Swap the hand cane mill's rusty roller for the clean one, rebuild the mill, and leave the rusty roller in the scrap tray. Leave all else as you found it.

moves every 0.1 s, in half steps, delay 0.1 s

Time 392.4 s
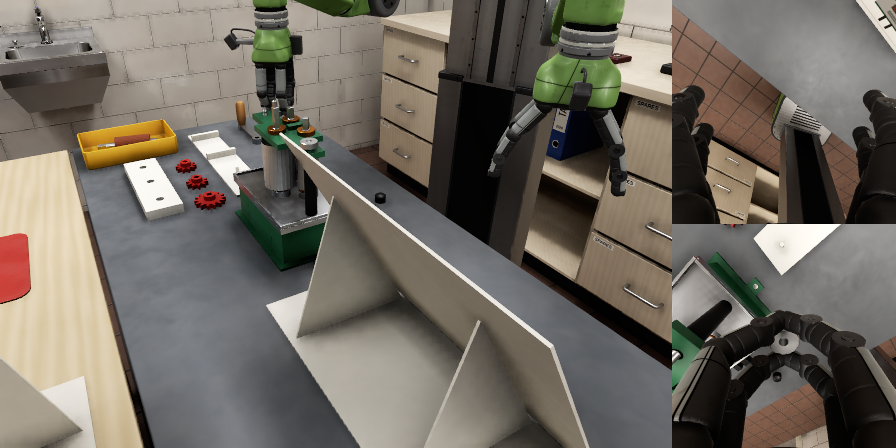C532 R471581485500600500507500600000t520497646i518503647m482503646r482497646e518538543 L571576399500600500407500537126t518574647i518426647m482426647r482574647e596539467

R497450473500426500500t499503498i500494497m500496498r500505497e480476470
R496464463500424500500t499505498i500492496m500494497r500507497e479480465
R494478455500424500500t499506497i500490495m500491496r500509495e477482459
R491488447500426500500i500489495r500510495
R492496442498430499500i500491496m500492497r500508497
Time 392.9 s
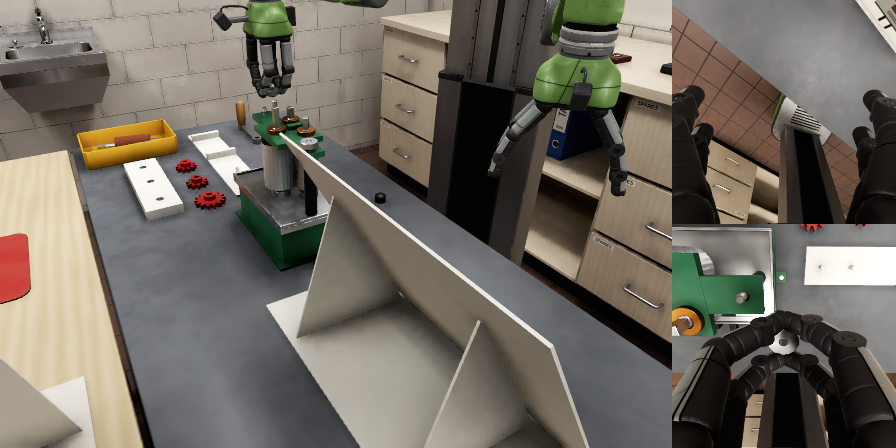C532 R469570475500600501437500578000t520497646i518504646m482503646r482497646e512531532 L571576399500600500407500537126t518574647i518426647m482426647r482574647e596539467

R493502452498442499500i500490495m500491496r500509496
R496504467497458501500m500492496
R499502486497478501500t499505498i500491496m500493497r500508496
Rm500492496r500509496
hold
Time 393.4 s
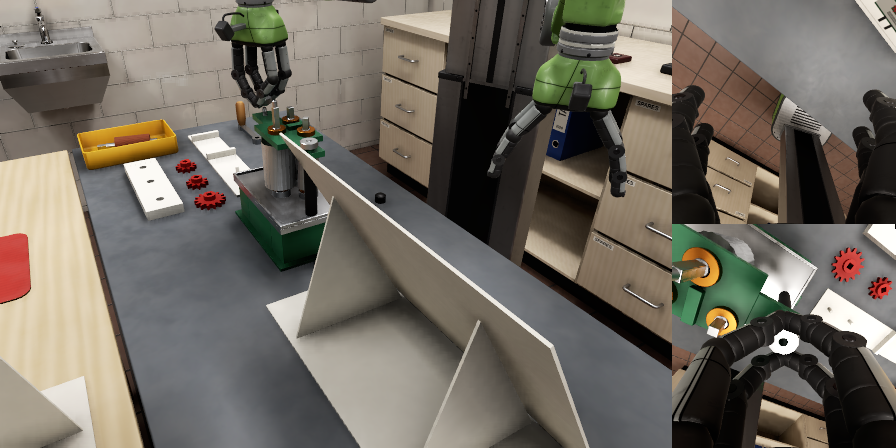C532 R468571465501600501412500548000t520497646i518503646m482503646r482497646e509529527 L571576398500600500407500537126t518574647i518426647m482426647r482574647e596539467

Rt499504498i500493496m500495497r500506497
Rt499503498i500494497m500496498
Rt499504498i500493497m500495498
Rt499506497i500490495m500492496r500509495
R500500504i500489495m500490495r500510495
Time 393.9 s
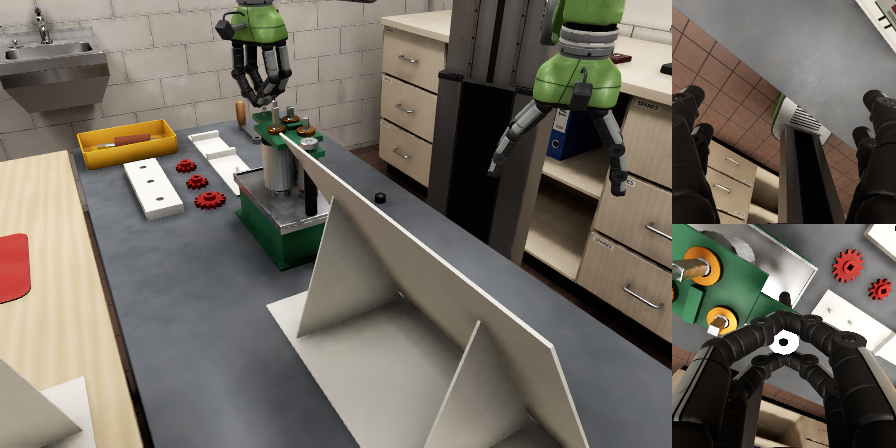C532 R468571465500600500412500548000t520497646i518503646m482504646r482497646e509529527 L571576399500600500407500537126t518574647i518426647m482426647r482574647e596539467

R499500506499498502500i500490495m500491496r500509496
R500502504
R501506503
R502508501m500492496
R502506501r500509496
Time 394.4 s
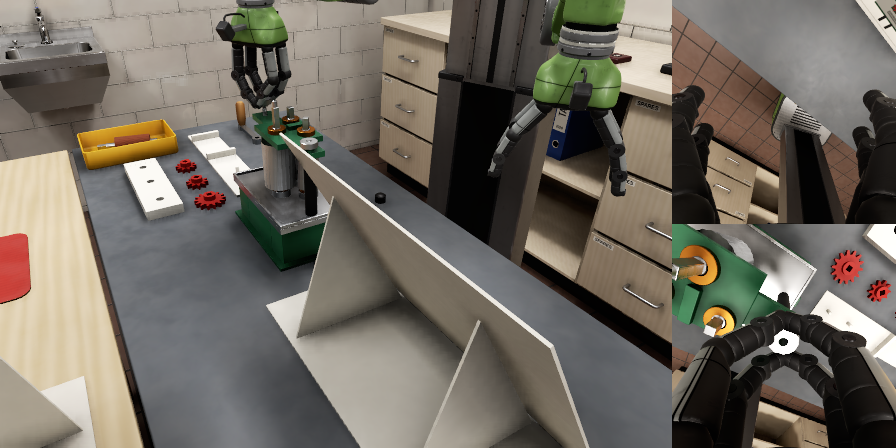C532 R467572466500600500412500547000t520497646i518503646m482503646r482497646e509530527 L571576399500600500407500537126t518574647i518426647m482426647r482574647e596539467

R501506503
R501506503
R501506503
R501506503
R501506503
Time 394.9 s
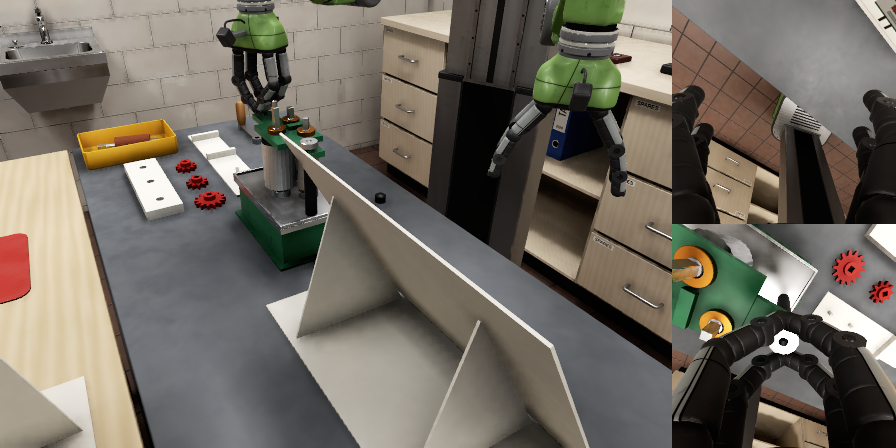C532 R467574465500600500412500547000t520497646i518504646m482503646r482497646e509531527 L571576399500600500407500537126t518574647i518426647m482426647r482574647e596539467

R501504503
R501498503
Rr500509495
hold
hold
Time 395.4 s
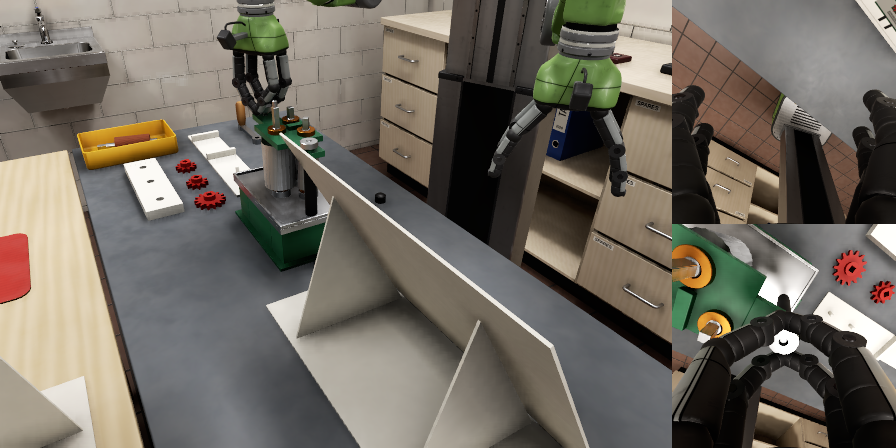C532 R467574465500600500412500547000t520497646i518504646m482503646r482497646e510532527 L571576399500600500407500537126t518574647i518426647m482426647r482574647e596539467

Rt498507497i500489495m500491496r500510495
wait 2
Rt499505498i500491496m500493497r500508497
R501498503500504500500i500492496m500494497r500507497
R501498503500536500500t499504498i500493497e498498496
R501500503500578500500i500494497m500496498r500505498
R501500503500602500500i500493497m500495498
R499498502500606500500t499506497i500492496m500493497r500507497e495510493
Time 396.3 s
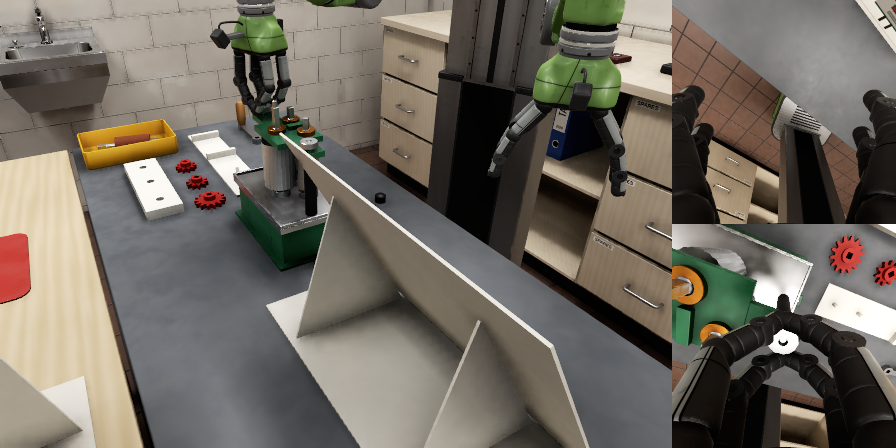C532 R467574465500600500428500569000t520496647i518503646m482503646r482497646e510532527 L571576399500600500407500537126t518574647i518426647m482426647r482574647e596539467

R499500502500608500500r500508496e496502495
R499500502500608500500
R499498502500608500500t499511495i500486493m500487493r500512493e496500495
R498498503500608500500e497496498
R498498503500608500500e497498498
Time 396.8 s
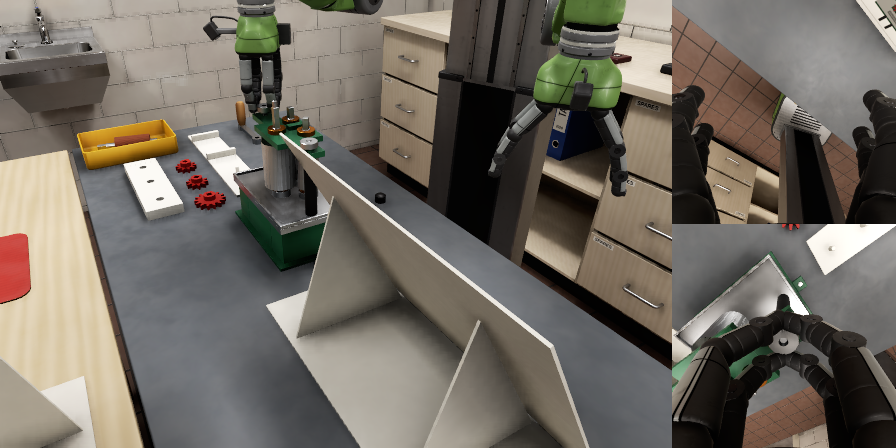C532 R468574465500600500528500596000t520497646i518504646m482504646r482498646e509534527 L571576399500600500407500537126t518574647i518426647m482426647r482574647e596538467

R498498503500608500500r500512494e497498498
R498498503500608500500e497496498
R500498504500608500500m500487494e497498498
R500498504500608500500e497500498
R500498504500608500500e498500499
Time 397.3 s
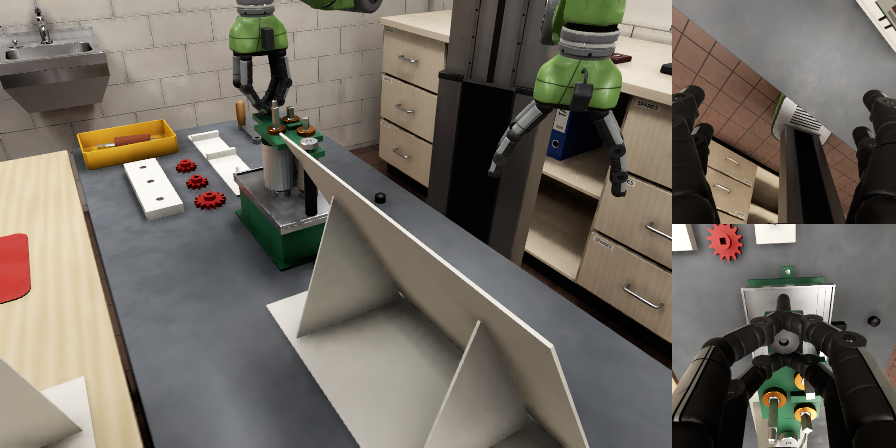C532 R467574465500600500592500539000t520497646i518504647m482504646r482498646e509534526 L571576398500600500407500537126t518574647i518426647m482426647r482574647e596538467

R500498504500608500500e498498499
R500498504500608500500e497502498
R500498504500608500500e497502498
R500498504500608500500e498500499
R500498504500608500500e498500499
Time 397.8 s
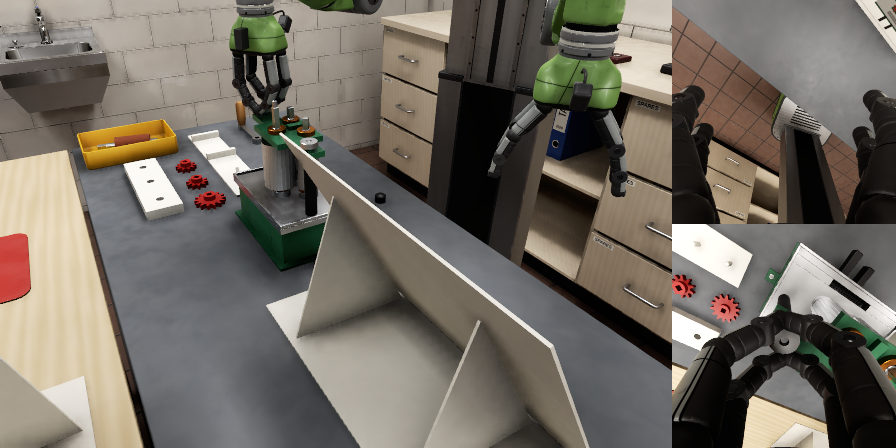C532 R467574465500600500583500445000t520497646i518504647m482504646r482498646e509534526 L571576399500600500407500537126t518574647i518426647m482426647r482574647e596539467

R500498504500608500500e498502499
R501498503500608500500e498500499
R501498503500608500500e498498499
R501498503500608500500e498500499
R501498503499608502500e498502499
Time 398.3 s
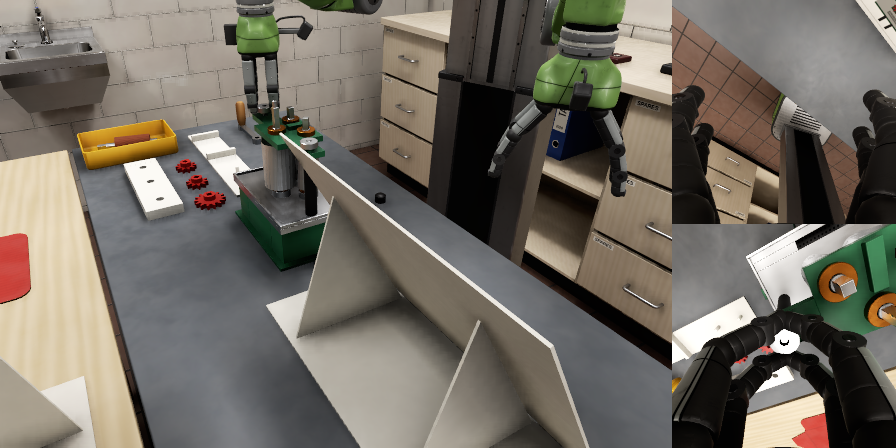C532 R467574465500600500500500400000t520497646i518504647m482504646r482498646e509534527 L571576399500600500407500537126t518574647i518426647m482426647r482574647e596538467

R501498503499608502500e498500499
R501498503500608500500t498503498i500494497m500495498r500503498e498498499
R500498504500608500500t498510495i500485492m500487493r500512493
R500498504500608500500e496512495
R501498503500608500500r500512494
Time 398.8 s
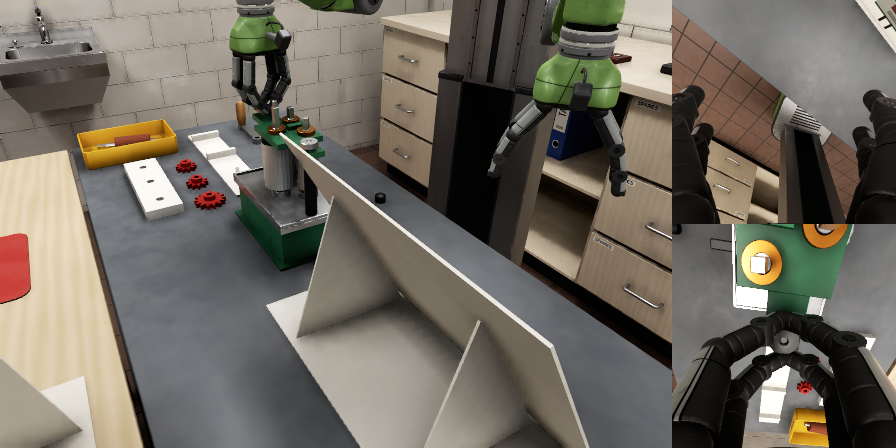C532 R467575465500600500416500445000t520497646i518504646m482504646r482498646e509535526 L571576399500600500407500537126t518574647i518426647m482426647r482574647e596538467

R501496503500604500500
R501496503500572500500
R501498503500530500500
R501498503499506502500
hold
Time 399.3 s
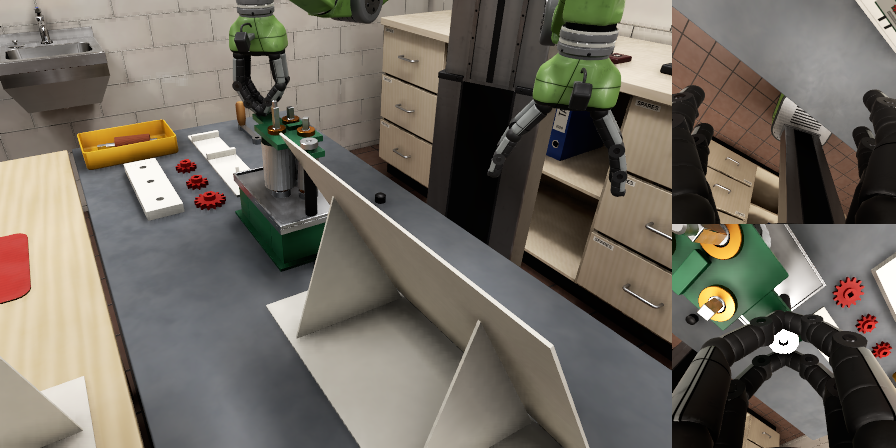C532 R467575465500600500401500514000t520497647i518504646m482504646r482498646e508538525 L571576399500600500407500537126t518574647i518426647m482426647r482574647e596539467

hold
R501500503
R501502503500492500500t499506496i500490494m500491495r500508495
R501502503500454500500t499498499i500500498m500501499r500498499
R501502503501414498500t499490500i500509500m500510501r500489501
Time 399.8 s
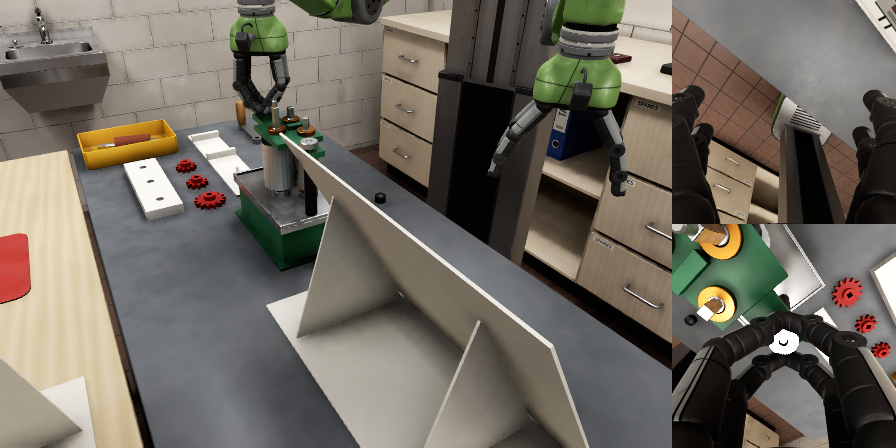C532 R467575465499600500401499512000t520497646i518504646m482503645r482497646e508539526 L571576399500600500407500537126t518574647i518426647m482426647r482574647e596539467

R501500503500392500500t499487501i500512501m500513502r500488501
R501500503500386500500t499487501i500512501m500514502r500487501
R501500503500386500500t499492501i500508501m500509501r500492501
R501498503500388500500t500498500i500502500m500502500r500498500
R501498503500388500500t500502500i500499500m500499500
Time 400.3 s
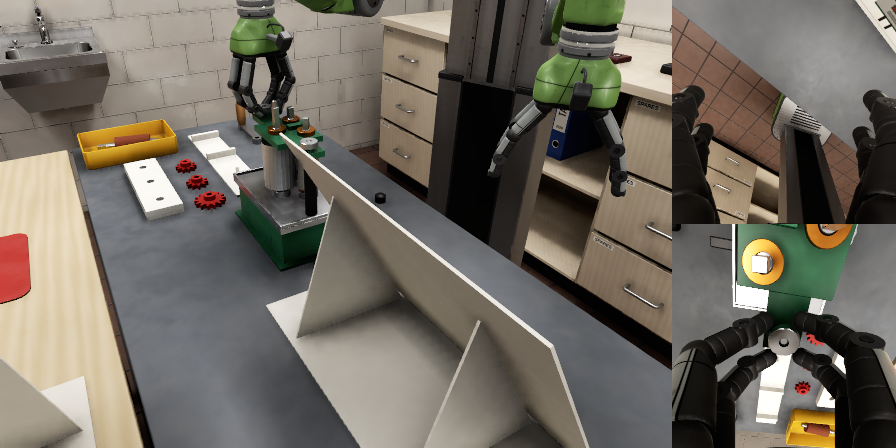C532 R467575465500600500431500428017t518483646i518516646m482516647r482484646e509535527 L571576399500600500407500537126t518574647i518426647m482426647r482574647e596539467

R501500503500388500500
R501500503500388500500
R501498503500388500500m500499500r500501500
R501498503500388500500
R501498503500388500500
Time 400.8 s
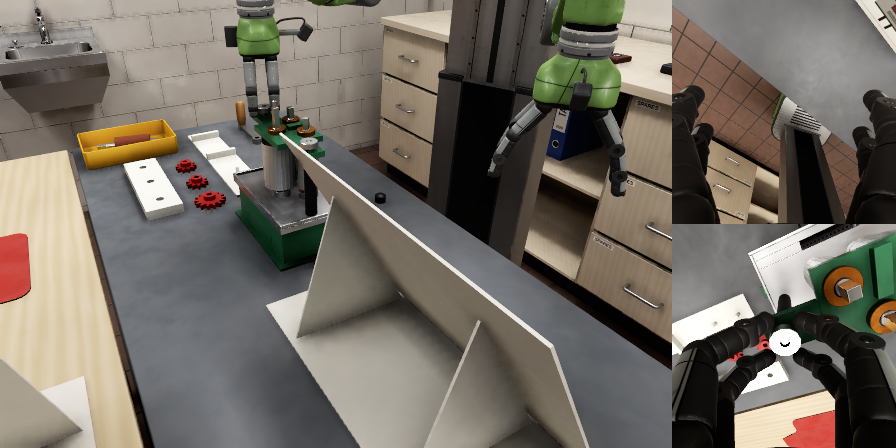C532 R467575465500600500526500403014t518485646i518515646m482516647r482484646e510530528 L571576399500600500407500537126t518574647i518426647m482426647r482574647e596539467

R501498503500388500500e498492499
R502498501500386500500e498500496
R499498502500386500500e498500496
R501498503500388500500e499498497
R501500503500388500500e498500499
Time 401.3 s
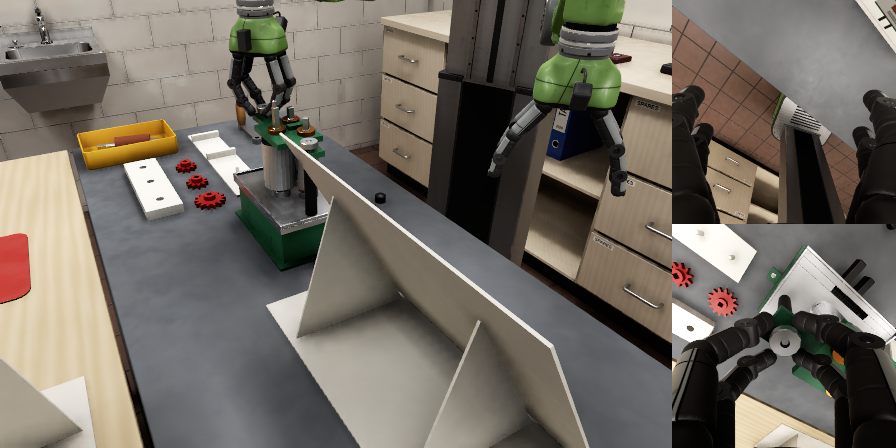C532 R467575465500600500596500473014t518485646i518515646m482515647r482485646e510528528 L571576399500600500407500537126t518574647i518426647m482426647r482574647e596539467

R502500501500388500500e499504497
R502498501500388500500
R501498503500386500500e498500499 Le499498497
R501498503498386499500e498504499
R501498503498388499500
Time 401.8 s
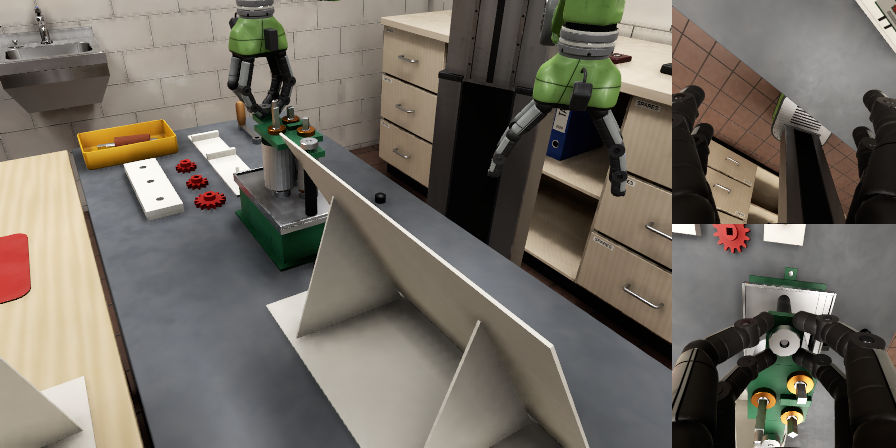C532 R467575465500600501573500569014t518485646i518515646m482515647r482485646e510528528 L571576399500600500407500537126t518574647i518426647m482426647r482574647e596539467

R501498503500388500500
R501500503500388500500
R501500503500388500500
R501498503499388502500
R501498503498388499500
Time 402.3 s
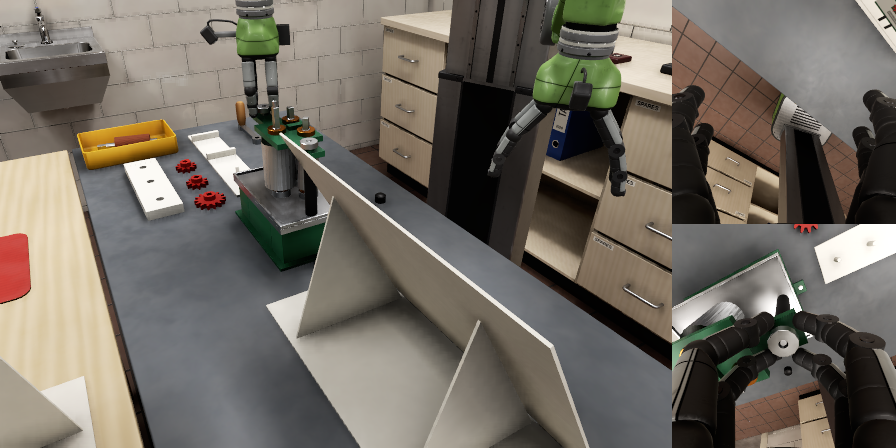C532 R467575465500600501469499595014t518485646i518515646m482515647r482485646e510523528 L571576399500600500407500537126t518574647i518426647m482426647r482574647e596538467

R501498503500386500500
R501498503500386500500
R501500503500396500500
R501500503498434499500
hold
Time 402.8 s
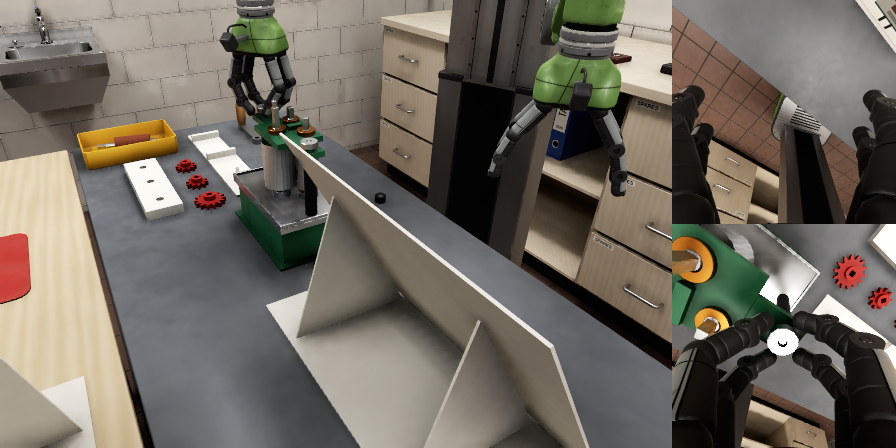C532 R467575465500600501406500533014t518485646i518515646m482515647r482485646e510522529 L571576399500600500407500537126t518574647i518426647m482426647r482574647e596538467

R501498503500496500500
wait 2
Rt500502500i500498500m500497500r500502500
Rt500505500i500496500m500495500r500504500
Ri500496500m500495500r500504500
Rt500505500i500496500m500495500r500505500
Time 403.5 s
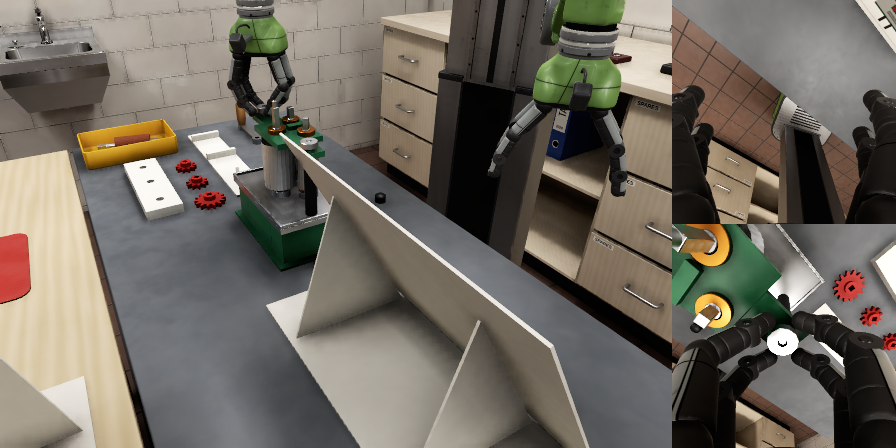C532 R467575465500600500403500523009t519488646i518513646m482512647r482487646e510522529 L571576399500600500407500537126t518574647i518426647m482426647r482574647e596538467

Rt500505500i500496500m500495500r500505500
R501500503t500499500i500496500m500495500r500505500
R501500503500508500500i500495500m500495500r500499500e499512497
R501500503500544500500t500504498i500497498m500496498r500504498
R501500503500584500500t500509497i500493497m500492496r500508496
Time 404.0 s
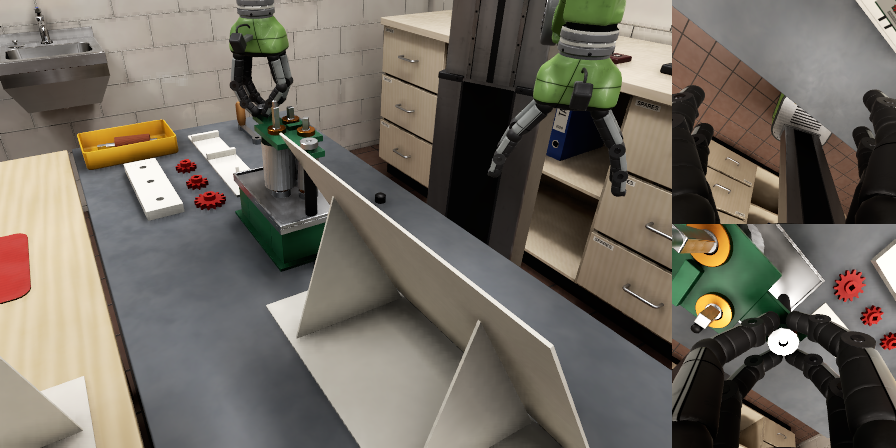C532 R467575465500600500404500528004t519489647i518509647m482507647r482490647e510524528 L571576399500600500407500536126t518574647i518426647m482426647r482574647e596539467

R501500503500606500500t500513495i500490494m500488493r500513494
R501498503500610500500i500489495m500488493r500513494
R501496503500610500500m500488494
R501496503499608502500
R499496502499608502500
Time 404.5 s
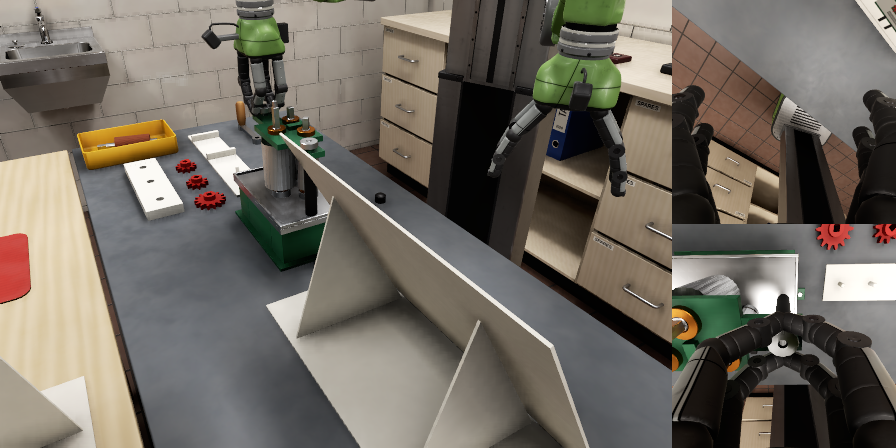C532 R467575465501600500459500591000t519496645i518504644m482503644r482495645e510529528 L571576398500600500407500537126t518574647i518426647m482426647r482574647e596539467

R499496502500610500500
R499496502500610500500
R499496502500610500500
R499496502500610500500e496502495
R498496503500610500500
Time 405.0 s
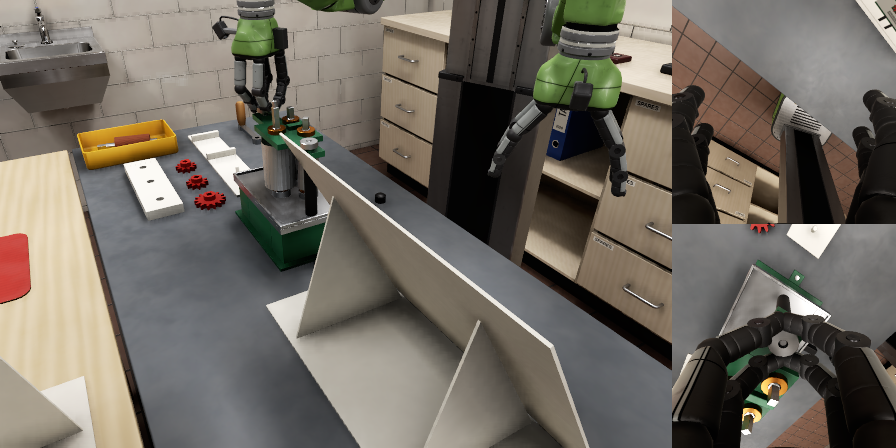C532 R468575465500600500563500578000t519496645i518504644m482503645r482496644e509535527 L571576399500600500407500537126t518574647i518426647m482426647r482574647e596539467

R498496503500610500500e498498496
R498496503500610500500e497496498
R498496503500610500500e497496498
R498496503500608500500e498498496
R498496503500608500500e498498496
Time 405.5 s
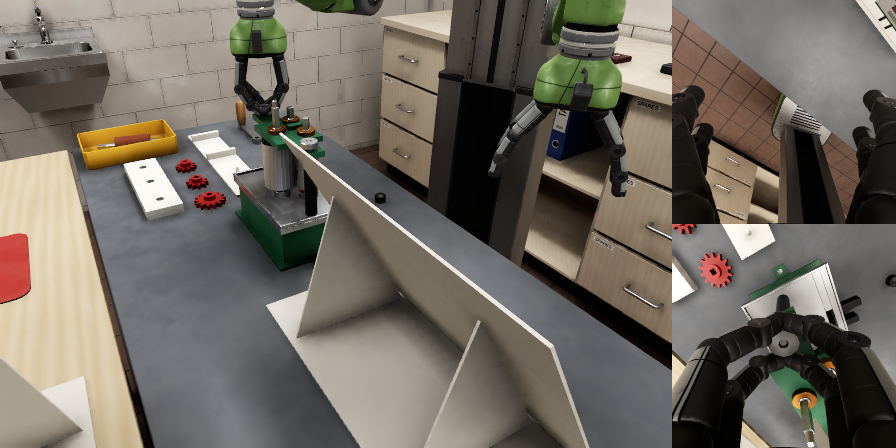C532 R468575465501600500600499499000t519496644i518504644m482503645r482496644e509535527 L571576398500600500407500537126t518574647i518426647m482426647r482574647e596538467

R500496504500610500500e497498498
R500496504500610500500e497498498
R500496504500610500500e499496497
R500496504500610500500e498496499
R500496504500610500500e498498496
